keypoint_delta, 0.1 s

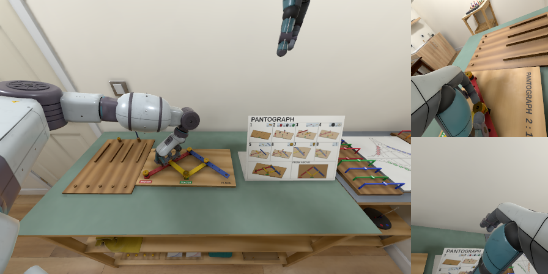R 208 41 433, 0 100 0, 45 0 89, 119, tips 21 -14 152, 30 130 154, 6 130 155. L -176 530 451, 0 100 2, 79 -1 61, 9, tips 24 -37 133, 27 -77 135, 9 -56 79. Base. Camera 569, 0 63 77, 100 0 0

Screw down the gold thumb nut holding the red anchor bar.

R501501500499499501499499501t500500500i500500500m500500500 L501502499491500497505500508t500498500i500502500m500500500 B500500500
